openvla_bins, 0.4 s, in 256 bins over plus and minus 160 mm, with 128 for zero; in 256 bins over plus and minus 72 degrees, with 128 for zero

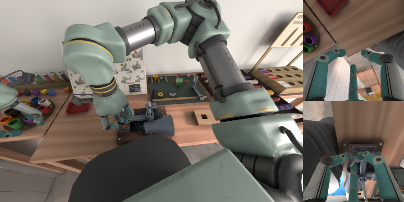R -117 72 368, 0 68 73, 42 -67 62, 22, tips 0 -19 147, 17 8 147, -17 10 147. L -386 70 317, -1 67 74, 99 -8 8, 45, tips 0 30 146, 27 -15 147, -26 -16 146. Base. Head -22 47. Camera 429, 0 -68 -73

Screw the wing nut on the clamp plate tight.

125 125 131 128 185 190 39 128 128 128 128 129 128 128 127 127 128 128 128 128 128 128 81 128 128 128 128 128 128 128 128 128 128 128 128 128 128
